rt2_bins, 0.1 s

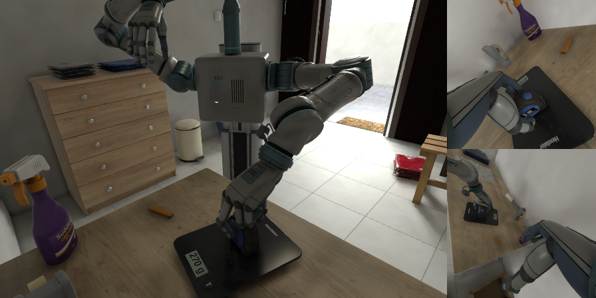R 416 -119 355, 0 0 -100, 100 9 0, 93, tips 15 -10 122, 21 103 119, 4 105 123, -13 105 119, -28 101 98. L 669 146 68, 0 1 -100, -67 74 1, 55, tips 15 -12 122, 23 -83 123, 6 -83 123, -9 -31 78, -19 -33 70. Camera 1074 223 429, -87 -24 -43, -24 97 -4

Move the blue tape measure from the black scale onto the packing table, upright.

0 128 128 128 128 128 128 0 128 128 128 128 128 128 128 128 128 128 128 128 128 128 128 128 128 128 128 128 128 103 128 128 128 128 128 128 128 128 128 128 128 128 128 128 128
